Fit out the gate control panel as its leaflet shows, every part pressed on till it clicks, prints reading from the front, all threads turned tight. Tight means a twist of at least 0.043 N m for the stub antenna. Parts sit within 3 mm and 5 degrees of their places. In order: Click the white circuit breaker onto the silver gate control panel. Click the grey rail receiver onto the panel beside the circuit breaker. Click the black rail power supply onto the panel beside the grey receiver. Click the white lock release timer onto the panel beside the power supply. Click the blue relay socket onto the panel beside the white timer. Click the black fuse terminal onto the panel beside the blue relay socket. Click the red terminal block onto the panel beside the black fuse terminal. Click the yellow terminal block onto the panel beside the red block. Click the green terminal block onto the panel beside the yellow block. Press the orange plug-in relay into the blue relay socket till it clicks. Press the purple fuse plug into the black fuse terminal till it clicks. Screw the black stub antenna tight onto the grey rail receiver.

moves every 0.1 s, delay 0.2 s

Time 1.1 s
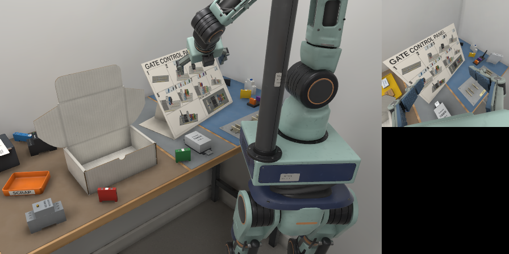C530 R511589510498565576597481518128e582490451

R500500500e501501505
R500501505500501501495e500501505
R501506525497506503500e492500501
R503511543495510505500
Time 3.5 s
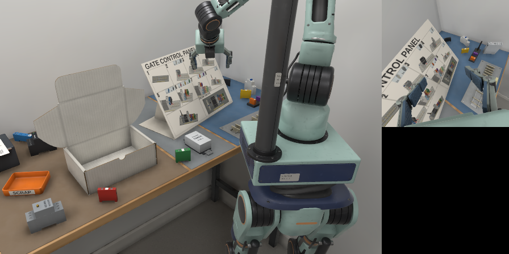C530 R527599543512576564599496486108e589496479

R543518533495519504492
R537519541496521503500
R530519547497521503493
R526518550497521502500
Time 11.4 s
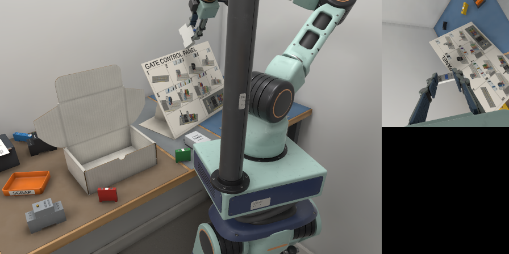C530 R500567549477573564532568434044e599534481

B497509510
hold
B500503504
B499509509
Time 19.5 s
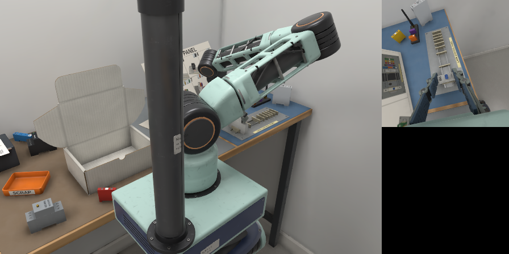C530 R546638515543583536564500423044e574546434

hold
R500513502
R500508501
R500505501
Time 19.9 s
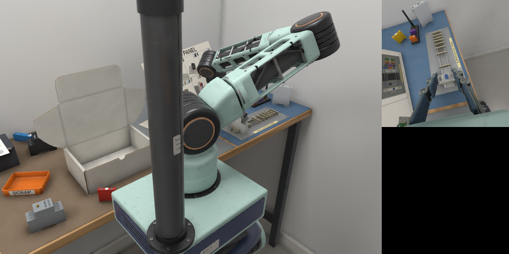C530 R546638515543583536564500423044e574546434

R499503501
R499502501
hold
hold
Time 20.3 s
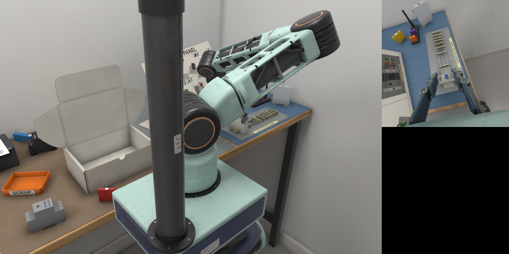C530 R546638515543583536564500423044e574545434

R499501501
R499500501
R499499501
hold
hold
R500500500500500500500
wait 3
R500500500500500500516
hold
hold
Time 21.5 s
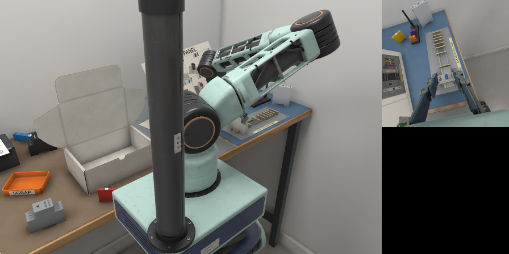C530 R546638515543583536564500423046e574545434

hold
R500500500
R500499501499500501500
R499495501
R498487499
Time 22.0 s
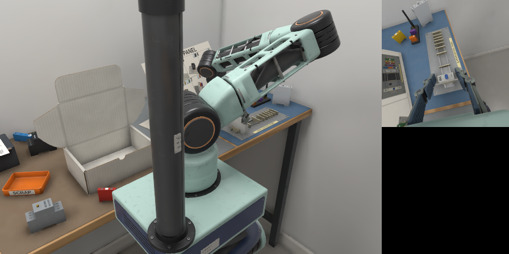C530 R546638515543583536564500423060e574545434

R494479495
R487470489
R479465481500500500503e493478488
R470465472499500500503e491477488
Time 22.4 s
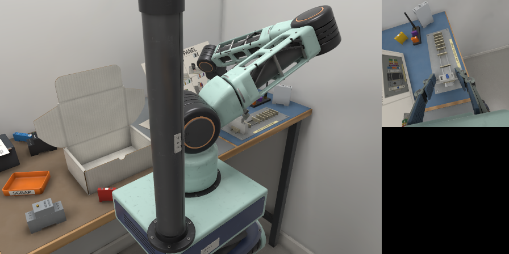C530 R545631514542583535564500423060e572538431

R463466466e487475490
R459466462e485474491
R458467461500500500500e484475493
R458468461e483476495
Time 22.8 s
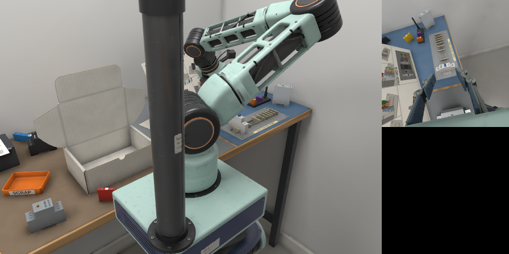C530 R531616501542583535565500424063e567528426

R458469461499501500503e481477497
R457468461e480479499
R460470464e480481501
R465474468499500501500e482484501
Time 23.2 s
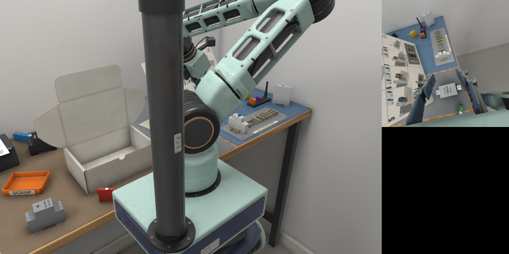C530 R514602484543583536564500424066e559518424

R474481476e486488501
R484488485e490493501
R494495494
R498499499
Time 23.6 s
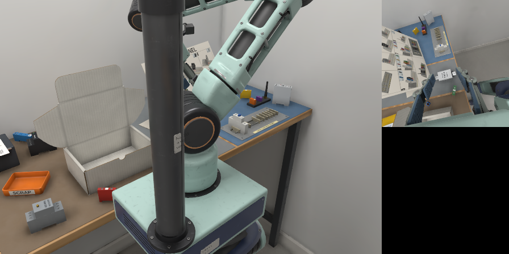C530 R501592471542583536565500424066e553513424

hold
hold
hold
hold
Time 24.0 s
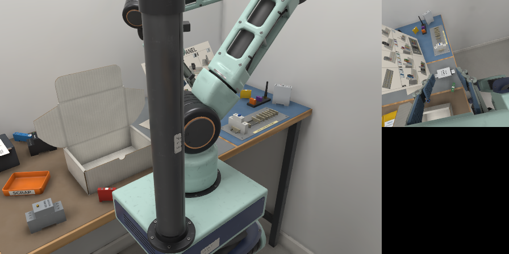C530 R500591471542584535564500424066e553513424

R497498499501501501500
R491496497503504503500
R484494494505507506500e489488491
R476492491506510509500e485484485
R468492487507513512500e480481482
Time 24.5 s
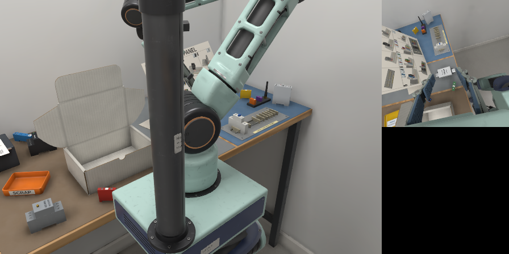C530 R497590470541584536561504421066e550510422

R460492484508515515500e476480481
R452493479508517517500e470478478
R446497474507519518500e465479477
R440503468506521520500e460479477
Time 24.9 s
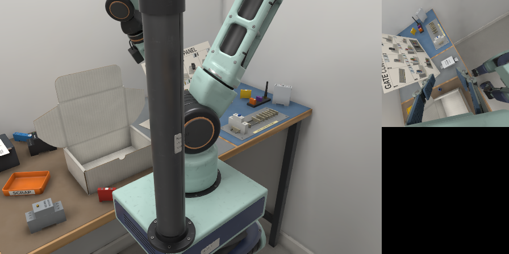C530 R482586464532587538541523412066e539501413

R435509462503523521500e456481477
R434515457501524521500e453484479
R434521453498525520500e451489481
R436528449495526519500e450492484
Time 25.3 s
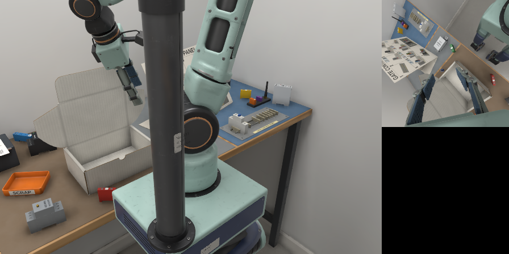C530 R456589449520591536502537407066e520492403

R441532447493527517500e451496487
R446535444491527515500
R453536445490526513500
R460535448489525511500
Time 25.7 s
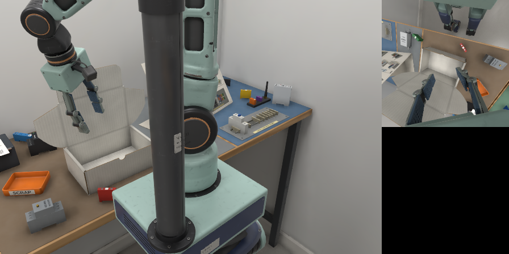C530 R430601426509596525457526414066e497490397

R468531453489523508500e465505498
R473527458490521506500e470506500
R480522466491518505500e477506501
R486517473493513503500e484504501
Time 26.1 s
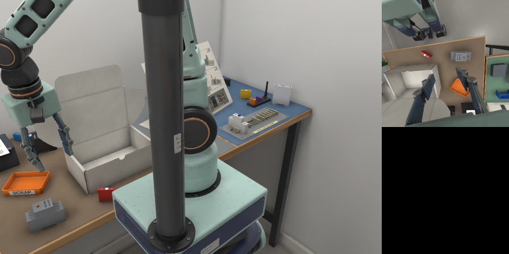C530 R414615404503600509426508433066e480493395

R492510483495509502500
R496505492
hold
hold
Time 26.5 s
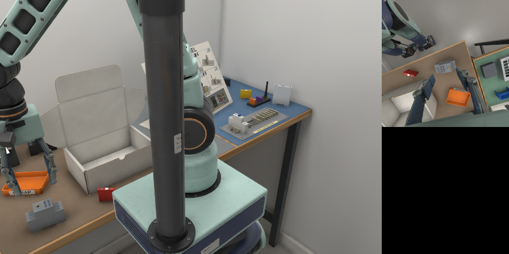C530 R409622394501600501415501448066e475494395

hold
R500501500
R500504501
R501512501
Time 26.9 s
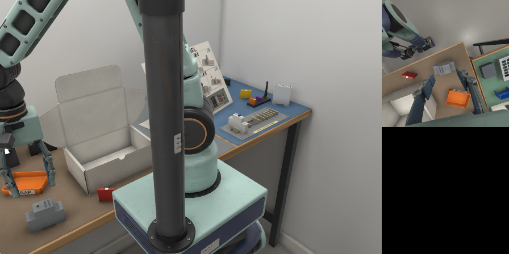C530 R409622394500600500415500447066e475494395

R502520502499501500500
R502526503
R502527503500500501493
R501526501500500501500
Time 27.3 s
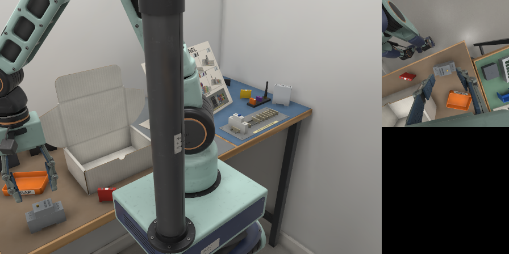C530 R409628395500600499415500448066e469496395

R500522500500500500492
R500515500
R500507500
R500502500
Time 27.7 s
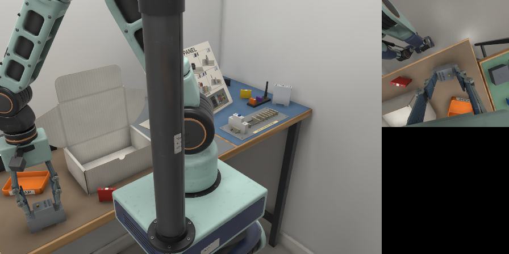C530 R410639395500600500415500448057e462499395

hold
hold
R500500500500500500477
hold
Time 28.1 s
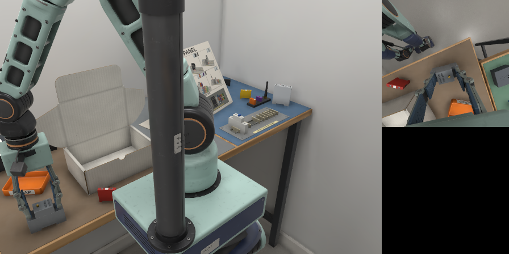C530 R410640395500600500415500448057e462499395

hold
hold
hold
hold
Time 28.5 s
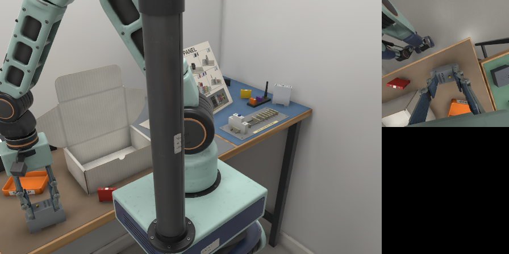C530 R410640395500600500415500448044e462499395

hold
hold
R500499500
R500497500
R500490500
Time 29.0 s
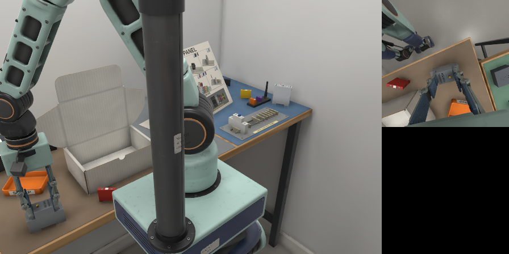C530 R410640395500600500415500448044e462499395

R501481501500501500500
R505469504500502500500
R509459508500504500500
R517452514500508500500
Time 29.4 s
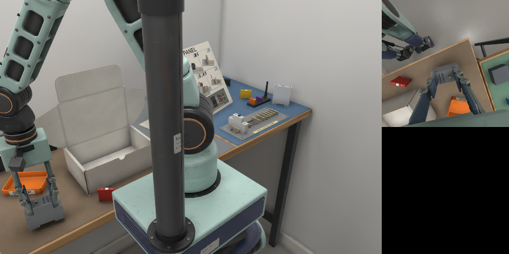C530 R410634396500600500414500449044e469496396

R524452520500512500500
R531457527500517499500
R536464533500519499500
R538474541500522499500
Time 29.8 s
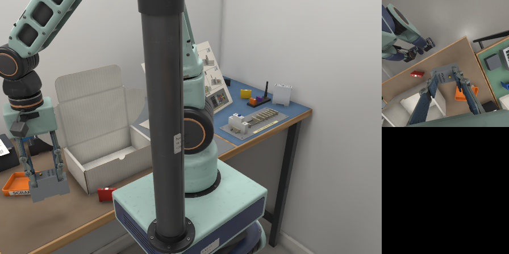C530 R418614403499600499408498461044e491491396

R537482547500524499500
R534491552501525498500
R533496556501525498500
R536499556501525499500
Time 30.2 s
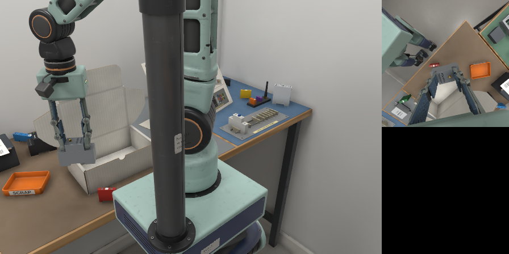C530 R433604420498600499400498493044e506490395

R539500553501523499500
R544501548501522499500
R548501544501522499500
R552501539501522499500
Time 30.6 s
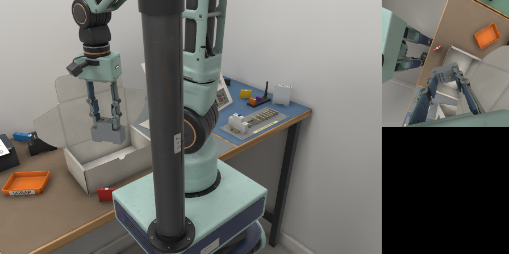C530 R448603443499600499404499528044e508491395

R556501535501522498500
R558502529501522498500
R561502526501522498500e505500499
R560503525501518499500e501500504
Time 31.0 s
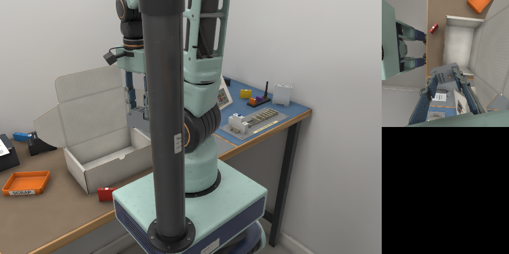C530 R471603460499600499418500557044e510491393

R559504527500513499500
R556505533500508498500
R553504538
R551504541501501498500
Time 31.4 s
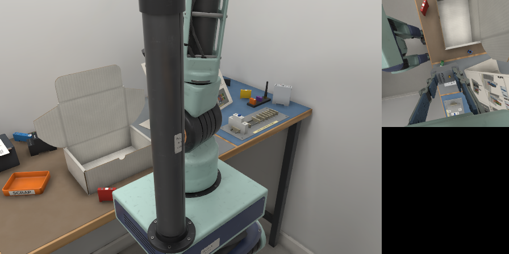C530 R495604471499600499434500575044e506490398

R551504543
R551504543
R551505543
R551505543
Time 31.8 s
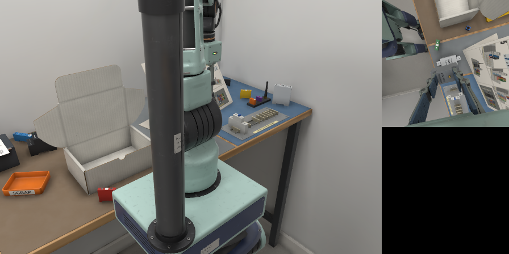C530 R516606489499600499435500576044e491494419

R550505542
R549506541
R546510538
R538521532
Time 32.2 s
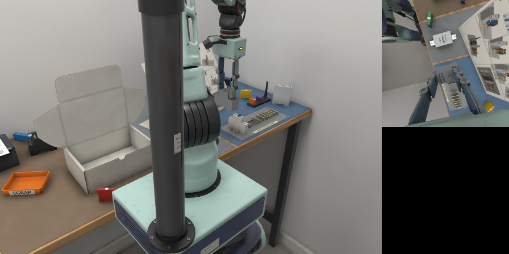C530 R538608507500600499435500576044e493505444

R527534524
R516542515
R508544508
R503537503
